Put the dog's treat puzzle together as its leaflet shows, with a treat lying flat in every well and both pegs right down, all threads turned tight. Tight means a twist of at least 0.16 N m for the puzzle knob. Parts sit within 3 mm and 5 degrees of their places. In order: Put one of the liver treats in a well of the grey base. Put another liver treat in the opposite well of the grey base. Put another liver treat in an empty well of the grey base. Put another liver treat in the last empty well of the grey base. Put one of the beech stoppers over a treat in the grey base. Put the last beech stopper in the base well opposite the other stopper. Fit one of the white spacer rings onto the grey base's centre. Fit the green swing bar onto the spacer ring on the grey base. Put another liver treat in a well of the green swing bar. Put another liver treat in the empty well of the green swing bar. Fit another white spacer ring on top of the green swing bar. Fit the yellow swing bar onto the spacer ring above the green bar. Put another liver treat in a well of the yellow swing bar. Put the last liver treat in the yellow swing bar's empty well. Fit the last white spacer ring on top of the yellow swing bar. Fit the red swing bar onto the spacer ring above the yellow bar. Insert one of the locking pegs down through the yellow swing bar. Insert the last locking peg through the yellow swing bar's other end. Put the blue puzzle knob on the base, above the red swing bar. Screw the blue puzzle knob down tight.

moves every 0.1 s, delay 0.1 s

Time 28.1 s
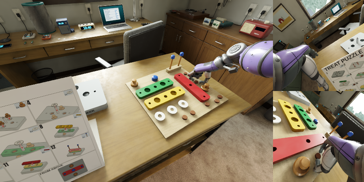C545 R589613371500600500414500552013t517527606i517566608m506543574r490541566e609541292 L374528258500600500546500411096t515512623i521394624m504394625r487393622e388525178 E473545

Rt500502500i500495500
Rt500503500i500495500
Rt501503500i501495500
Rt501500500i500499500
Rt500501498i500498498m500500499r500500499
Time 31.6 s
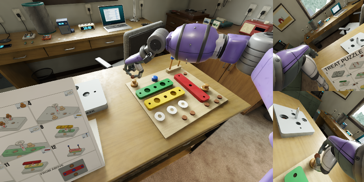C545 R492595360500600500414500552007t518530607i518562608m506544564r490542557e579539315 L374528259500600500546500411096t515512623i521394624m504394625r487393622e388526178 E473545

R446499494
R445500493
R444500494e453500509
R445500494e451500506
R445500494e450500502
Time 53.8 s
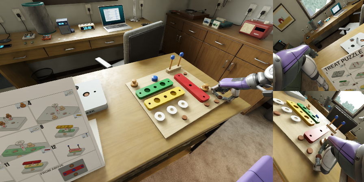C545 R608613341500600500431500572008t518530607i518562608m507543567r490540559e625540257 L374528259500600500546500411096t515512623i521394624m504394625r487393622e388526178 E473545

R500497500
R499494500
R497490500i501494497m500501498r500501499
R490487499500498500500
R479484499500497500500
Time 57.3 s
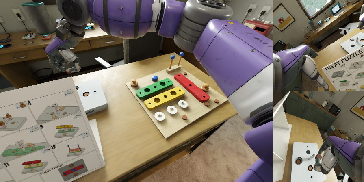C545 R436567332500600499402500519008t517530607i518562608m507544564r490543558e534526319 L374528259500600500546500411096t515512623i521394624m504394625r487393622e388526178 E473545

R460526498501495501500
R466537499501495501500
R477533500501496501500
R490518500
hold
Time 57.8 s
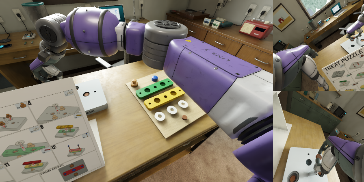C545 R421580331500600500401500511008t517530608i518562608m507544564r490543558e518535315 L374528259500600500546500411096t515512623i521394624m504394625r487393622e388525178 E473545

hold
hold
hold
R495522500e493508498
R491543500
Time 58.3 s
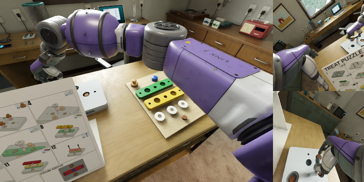C545 R420587331500600500401500511008t517530608i518562608m507544564r490543558e517536315 L374528259500600500546500411096t515512623i521394624m504394625r487393622e388525178 E473545

R492547500
R496537500500500500500
R499526499
R500516500
R500508500
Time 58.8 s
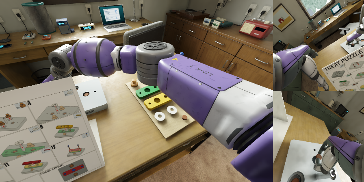C545 R418602331500600500401500511008t517530608i518562608m507544564r490543558e514546312 L374528259500600500546500411096t515512623i521394624m504394625r487393622e388525178 E473545

hold
R500500500
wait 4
R500505501t499506496i501492496r500500499
R500510502
R500511502m500501499
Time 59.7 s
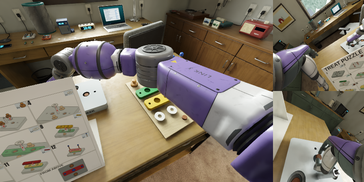C545 R418605331500600500401500511008t517530607i518562608m507544564r490543557e514547312 L374528259500600500546500411096t515512623i521394624m504394625r487393622e388525178 E473545

R499508501
R499505500r500501499
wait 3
Rt500503498i501496498
R500501500t500499500i500499500
Ri500501500
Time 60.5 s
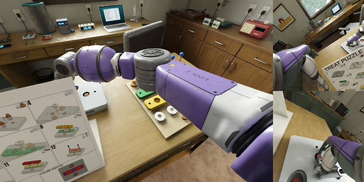C545 R418607331499600500401499511009t517530607i518562608m507545563r490544556e513549311 L374528259500600500546500411096t515512623i521394624m504394625r487393622e388525178 E473545

R500500500t500498500i500502500
R500495500t500497500i500503500
R500489500i499504500
R500479500t499492501i498509500m500499504r500498504e500485504
R501469501t500495500i499507499m500500506r500497506
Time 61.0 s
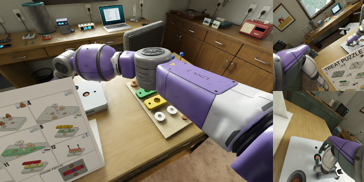C545 R418604331500600500401500511014t517526607i517565608m507545563r490543556e514546312 L374528259500600500546500411096t515512623i521394624m504394625r487393622e388525178 E473545

R501460502t500497499m500500506r500497507
R502456504m500500506r500499505
R502460505m500499505r500500504
R503468507
R503479508
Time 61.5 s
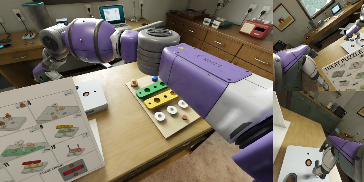C545 R419583333499600500401499511021t517522607i517572607m507544573r490540565e515535313 L374528259500600500546500411096t515512623i521394624m504394625r487393622e388525178 E473545

R503489509r500500501
R502496505m500500501
R501499501
hold
hold
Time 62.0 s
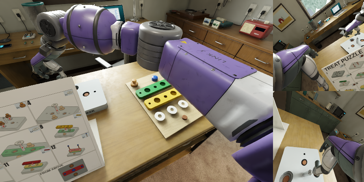C545 R420578336500600500401500511021t517522607i517572607m507544574r490540566e515534313 L374528259500600500546500411096t515512623i521394624m504394625r487393622e388525178 E473545

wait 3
Rt500500501i500501503
Rt501495508i500508510m499501511
Rt501484516i501521517m498510532
Rt501474515i505528513m499539546
Rt497472507i507523505m501559537
Rt499483501m502544517
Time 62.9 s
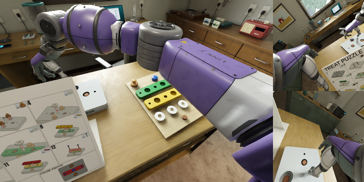C545 R420578336500600500401500511079t517496624i521602625m505579623r490540566e515534313 L374528259500600500546500411096t515512623i521394624m504394625r487393622e388525178 E473545

Rt498493500i503504500m501524502
Rt499497500m500510500
Rm500507500
hold
hold
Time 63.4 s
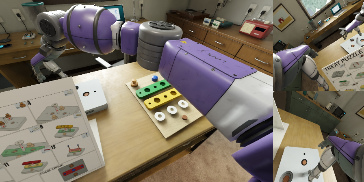C545 R420578336500600500401500511096t515488623i524604625m506606625r490540566e515534313 L374528259500600500546500411096t515512623i521394624m504394625r487393622e388525178 E473545

R502500501
R506500502
R511500504e511496505
R517500507
R520501508
R521503508
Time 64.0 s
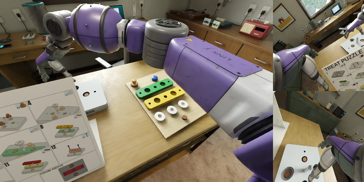C545 R426578338500600500401500511096t515488623i524604625m506606625r490540566e522534316 L374528259500600500546500411096t515512623i521394624m504394625r487393622e388526178 E473545

R516505506
R510506503
R504505501
hold
hold
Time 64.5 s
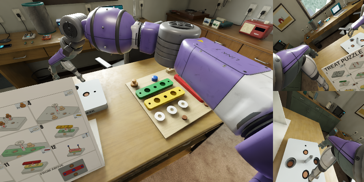C545 R432581340499600500401499511096t515488623i524604625m506606625r490540566e527535318 L374528259500600500546500411096t515512623i521394624m504394625r487393622e388525178 E473545

hold
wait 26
R504499502t500510502i500495501m500495500
R510498504t500515501i500490500m500490500
R518498507t500515501i500490500m500488500
R526500509500501500500t500510500i500494499m500488500
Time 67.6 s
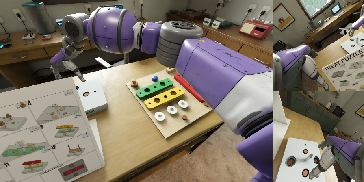C545 R435580341500600500401500511082t515500625i523595627m506599625r490540566e531535319 L374528259500600500546500411096t515512623i521394624m504394625r487393622e388525178 E473545

R535502512t500511500i500493499m500488500e532499506
R542504516500501499500t500513500i500489500m500488500
R545504517500502499500i500489500m500488500
R547506517t500503500i500490500m500495500
R547506517499501500500t500502500i500495500m500495500
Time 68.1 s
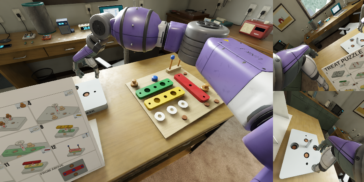C545 R456582349500600501401500514049t515516625i523581626m506580625r490540566e551537321 L374528259500600500546500411096t515512623i521394624m504394625r487393622e388526178 E473545

R548507517499502500500t500500499i500499500m500499500e537504497
R546507517t500506499i500499499m500496499r500500499e535501495
R547508517500502499500t500499500i500499500m500499500r500499500e534503493
R547509517t500503500i500496500m500497500r500500499e531504492
R546511517500501500500t500499500i500499500m500500501r500500501e529505491
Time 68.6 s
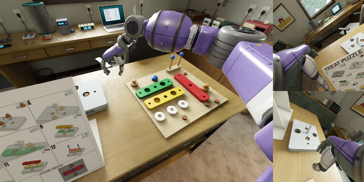C545 R484586359500600500401500517043t515518624i523576625m506576625r490540566e570539318 L374528259500600500546500411096t515512623i521394624m504394625r487393622e388525178 E473545

R540513515499501500500e524506491
R533515512m500501500e517507493
R523517508500501499500e511507495
R514518505e506506497
R507516503500501500500e503505498
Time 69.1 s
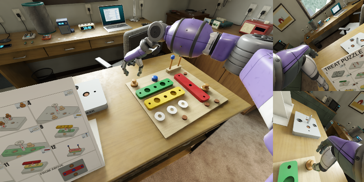C545 R500594364500600500402500519043t515518624i523576625m506577625r490540566e579543314 L374528259500600500546500411096t515512623i521394624m504394625r487393622e388525178 E473545

R502512501
R500507500
hold
hold
hold
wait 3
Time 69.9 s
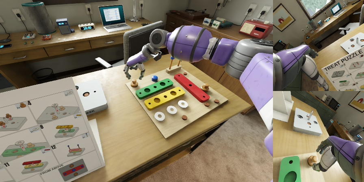C545 R501598365500600500402500519043t515518624i523576625m506577625r490540566e579544314 L374528259500600500546500411096t515512623i521394624m504394625r487393622e388525178 E473545

R499504500t500504500i500496500m500495500
R498509501
R498512501i500496500m500495500
R499512500t500503500i500496500m500495500
R500510500t500503500i500496500m500495500
R500506500i500496500m500495500
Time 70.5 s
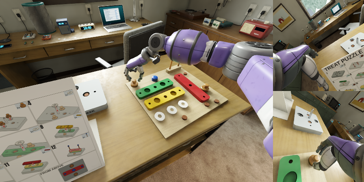C545 R500603365500600500402500519032t515522624i523570625m506569625r490540566e578546314 L374528259500600500546500411096t515512623i521394624m504394625r487393622e388525178 E473545

R500503500t500503500i500496500m500495500
Rt500503500i500496500m500495500
Rt499503500i500496500m500495500
Rt499503500i500496500m500495499
Rt500504500i500496500m500495499
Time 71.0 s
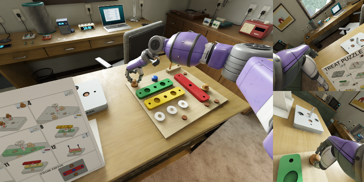C545 R500604365500600500402500519021t515526624i523564625m506562626r490540566e578547314 L374528259500600500546500411096t515512623i521394624m504394625r487393622e388525178 E473545

Rt500504500i500496500m500495500
Rt500499500i500496500m500501500
Rt500503499i500499499m500499499
R500501500t501510498i499497499m500496498r500500498
Rt502517496i499495498m500493497r500500497
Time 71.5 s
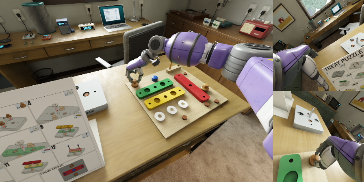C545 R500604365500600500402500519018t515527624i524561625m506560625r490540566e578547314 L374528259500600500546500411096t515512623i521394624m504394625r487393622e388525178 E473545

Rt501513497i499496499m500494498r500500497
R500498500i499495499r500500497
R499495500i499494498r500500497
R499491499r500500497
R497488498500499500500r500500497
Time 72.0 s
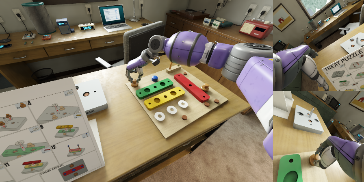C545 R500603365500600500402500519016t515529624i523561625m506559625r490540561e578546314 L374528259500600500546500411096t515512623i521394624m504394625r487393622e388525178 E473545

R490484493500497500500
R481483487500494500500r500501497
R470483480500492500500e487492506
R462485474500491500500e481492508
R457487470500491500500r500501499e477494508
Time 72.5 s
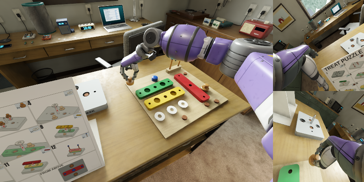C545 R490594358500600500400500510016t515529624i523561625m506559625r490541557e573542317 L374528259500600500546500411096t515512623i521394624m504394625r487393622e388525178 E473545

R456489469500490500500e473495508
R456491469500490500500
R455492468500490500500r500501499
R456493469500490500500
R456494470500490501500
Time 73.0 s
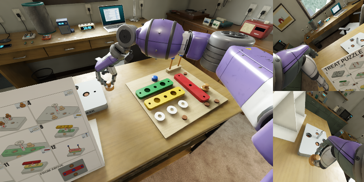C545 R466589341501600500400501491016t515529624i523561625m506559625r490543556e556541320 L374528259500600500546500411096t515512623i521394624m504394625r487393622e388525178 E473545

R456496470500490501500e463499501
R457498470500490500500e461498499
R459501471500491500500e462500497
R464505474500492500500e464501496
R474510482500494501500
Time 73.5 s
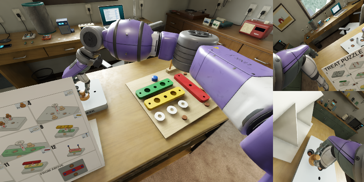C545 R443588325501600500404501473016t515529624i523561625m506559625r490543556e535541320 L374528259500600500546500411096t515512623i521394624m504394625r487393622e388526178 E473545

R484514489500496501500
R493515495
R498513498500499500500
R500507500
hold
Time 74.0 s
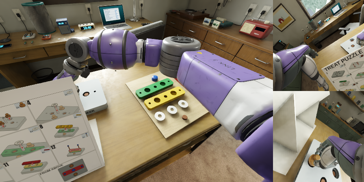C545 R436595321500600500405500468016t515529624i523561625m506559625r490543556e531544318 L374528258500600500546500411096t515512623i521394624m504394625r487393622e388525178 E473545

hold
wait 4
R500503501
R500505502
R500506501
R500506501
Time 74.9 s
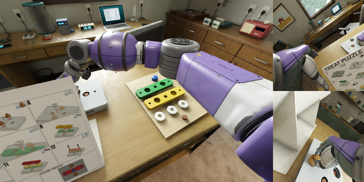C545 R437596322500600500405500468016t515529624i523561625m506559625r490543556e531545318 L374528258500600500546500411096t515512623i521394624m504394625r487393622e388525178 E473545

R500506500
R500506500
R501507500t501513496m499492496
R501507500t502515496i499493498m499491496
Rt501511497i499495499m500493497
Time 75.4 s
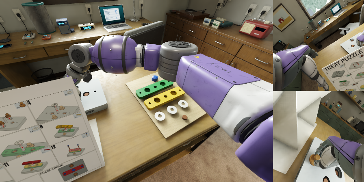C545 R437599322500600500405500468016t515529624i523561625m506559625r490543556e531547318 L374528258500600500546500411096t515512623i521394624m504394625r487393622e388525178 E473545

hold
hold
Rt500506499i500497499m499497499
R501499500t500501500i500500499m499500500
Rt500499500i500501500m500501500
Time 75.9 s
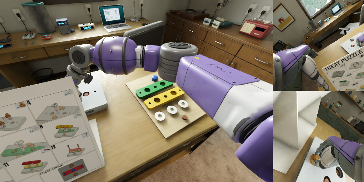C545 R437599322500600500405500468017t515528624i524561625m506559625r490543556e531547318 L374528258500600500546500411096t515512623i521394624m504394625r487393622e388525178 E473545

R500499500t500499500i500502500m500502500
R500495500t500498500i500502500m500502500
R501489500t500497500i500503500m500503500
R507485501500502500500t500492500i500509500m500511500r500499504
R514484503500504500500t500489500i500512500m500514500r500497506
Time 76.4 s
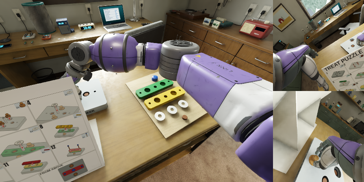C545 R439594322500600500405500470031t515522624i524569625m506568625r490542558e532545318 L374528258500600500546500411096t515512623i521394624m504394625r487393622e388525178 E473545

R527486506500506500500t500493500i500510500r500497507e530489506
R539490509500507500500r500499506e541490506
R548492511500509500500e551493503
R552494511499510500500e552494500
R553495512499510500500r500500501
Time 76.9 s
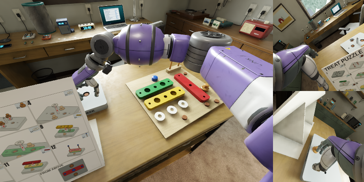C545 R459590327500600501401500483044t515517624i524576625m506576625r490540565e555541320 L374528259500600500546500411096t515512623i521394624m504394625r487393622e388525178 E473545

R554497512499510499500r500500501
R555497512500510499500
R554498512500509499500
R553498512499509500500e545495481
R554499512499510500500e545494477
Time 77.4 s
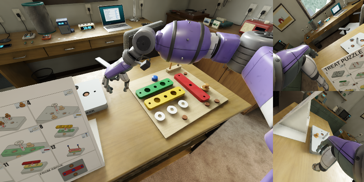C545 R489588333500600500400500502044t515517624i524576625m506576625r490540566e584539312 L374528259500600500546500411096t515512623i521394624m504394625r487393622e388525178 E473545

R554499512500510499500e542495475
R553499512500510499500e539496473
R553499512500510500500e536496471
R554500512499510500500e533495470
R554501512499510499500
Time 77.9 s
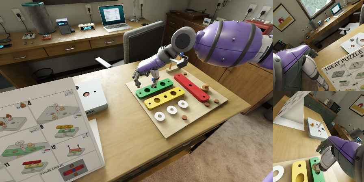C545 R519588340500600500402500521044t515517624i524576625m506576625r490540566e605537297 L374528259500600500546500411096t515512623i521394624m504394625r487393622e388526178 E473545

R554500512500510499500
R555500512500510500500
R554500512500510500500
R553501512500510499500
R553502512500510499500
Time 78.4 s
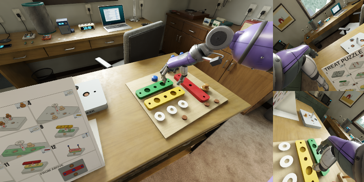C545 R551588347500600500409500541044t515517624i524576625m506576625r490540566e617534281 L374528259500600500546500411096t515512623i521394624m504394625r487393622e388525178 E473545

R555503513500511500500
R555503512500510500500e510499482
R555503512500510499500e507501485
R553504512500510499500
R551507511500510500500
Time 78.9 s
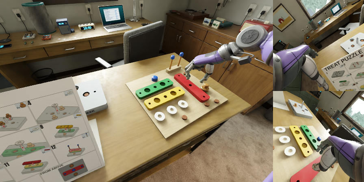C545 R578590353500600500418500557044t515517624i524576625m506576625r490540566e621533272 L374528259500600500546500411096t515512623i521394624m504394625r487393622e388526178 E473545

R545509510500509500500
R535511508500507499500
R524513505500505499500
R512514503
R504513501
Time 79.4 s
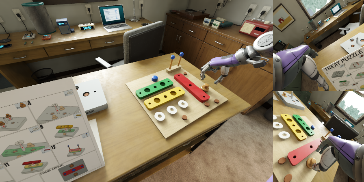C545 R595596356500600500424500566044t515517624i524576625m506576625r490540566e621533271 L374528259500600500546500411096t515512623i521394624m504394625r487393622e388526178 E473545

R500507500500501500500
R500502500
R500500500
hold
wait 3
R500504500t500505500i500495500m500495500
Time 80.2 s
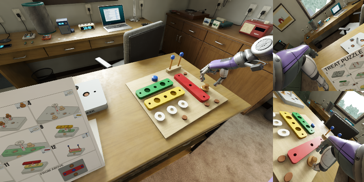C545 R595598356500600500425500566044t515517624i524576625m506576625r490540566e621533271 L374528259500600500546500411096t515512623i521394624m504394625r487393622e388525178 E473545

R499508499
R499511499t500505500i500495500m500495500
R499512499t500505500i500495500m500495500
R500510500t500504500i500495500m500495500
R500507500t500504500i500495500m500495500
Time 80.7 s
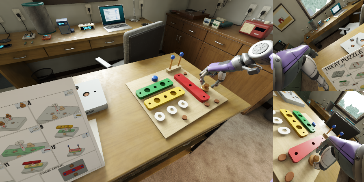C545 R595603356500600500425500566030t515524625i524569625m506569625r490540566e621534272 L374528259500600500546500411096t515512623i521394624m504394625r487393622e388525178 E473545

Rt500505500i500495500m500495500
R500501500t500505500i500495500m500495500
Rt500505500i500495500m500495500
Rt500505500i500495500m500495500
Rt500504499i500498499m500498499
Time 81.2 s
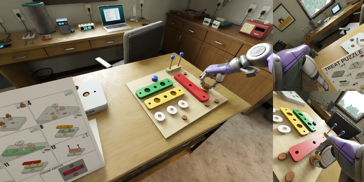C545 R595604356500600500425500566018t515529625i524562626m506562626r490540566e621534272 L374528259500600500546500411096t515512623i521394624m504394625r487393622e388525178 E473545

Rt501510496i499496498m500496497r500500498
Rt501517494i498494497m500493496r500500497
Rt501517494i498493497m500492496
Ri499492498r500500497
Rt501515496r500500497
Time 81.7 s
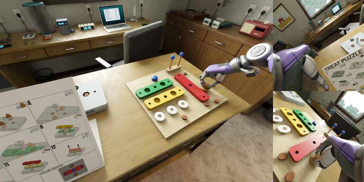C545 R595604356500600500425500566016t515531624i523562625m506562625r490540563e621534272 L374528259500600500546500411096t515512623i521394624m504394625r487393622e388525178 E473545

hold
R500497500r500500497
R500495500
R499491500
R496488500t501516495m500492497r500501498
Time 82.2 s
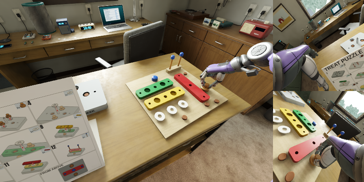C545 R595603356500600500425500566015t515531624i524561625m506562625r490540559e621533272 L374528259500600500546500411096t515512623i521394624m504394625r487393622e388525178 E473545

R488484500500499500500
R478481499
R465481499500499500500r500501499
R456484499500499500500
R449487499500498500500
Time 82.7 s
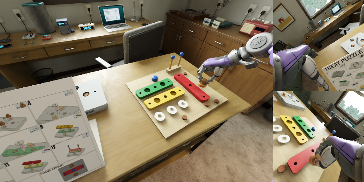C545 R583594355500600500424500565015t515531624i524561625m506562625r490542557e621532272 L374528259500600500546500411096t515512623i521394624m504394625r487393622e388525178 E473545

R447490498500498500500i498492497r500501499
R447492498
R446493498500498501500
R446495499
R446496499500498500500
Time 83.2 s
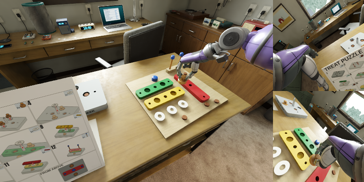C545 R551588355500600500422500562015t515531624i524561625m506562625r490543556e616534283 L374528259500600500546500411096t515512623i521394624m504394625r487393622e388525178 E473545

R446496498
R447496498e480505528
R446497498500498501500e475502530
R446498499
R445499498501498500500
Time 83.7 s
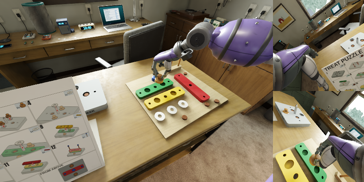C545 R525587354500600500420500560015t515531624i524561625m506562625r490543556e603537299 L374528259500600500546500411096t515512623i521394624m504394625r487393622e388525178 E473545

R446499498
R446498498500498500500
R446499498
R445499498
R446500499501498501500e456500520
